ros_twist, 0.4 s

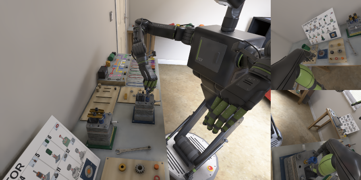R 401 -79 173, 15 3 -99, -24 97 -1, 8, tips 15 30 124, 15 62 125, 7 45 63, -10 42 56, -22 42 51. L 405 344 339, 0 0 -100, -100 0 0, 96, tips 15 12 123, 21 -106 124, 4 -106 125, -13 -107 122, -28 -104 102. Base. Camera 780 530 652, -36 -74 -56, -90 43 2

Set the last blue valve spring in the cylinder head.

right_twist: {linear: {x: -0.002, y: 0.000, z: -0.051}, angular: {x: 0.00, y: 0.00, z: 0.00}}
right_gripper: {position: 0.000}
right_thumb: {thumb_x: 0.000, thumb_y: 0.000, thumb_z: 0.000}
right_index: {index_x: 0.000, index_y: 0.000, index_z: 0.000}
right_middle: {middle_x: 0.000, middle_y: 0.000, middle_z: 0.000}
right_ring: {ring_x: 0.000, ring_y: 0.000, ring_z: 0.000}
right_little: {little_x: 0.000, little_y: 0.000, little_z: 0.000}
left_twist: {linear: {x: 0.000, y: 0.000, z: 0.000}, angular: {x: 0.00, y: 0.00, z: 0.00}}
left_gripper: {position: 0.096}
left_thumb: {thumb_x: 0.000, thumb_y: 0.000, thumb_z: 0.000}
left_index: {index_x: 0.000, index_y: 0.000, index_z: 0.000}
left_middle: {middle_x: 0.000, middle_y: 0.000, middle_z: 0.000}
left_ring: {ring_x: 0.000, ring_y: 0.000, ring_z: 0.000}
left_little: {little_x: 0.000, little_y: 0.000, little_z: 0.000}
cmd_vel: {linear: {x: 0.000, y: 0.000}, angular: {z: 0.000}}
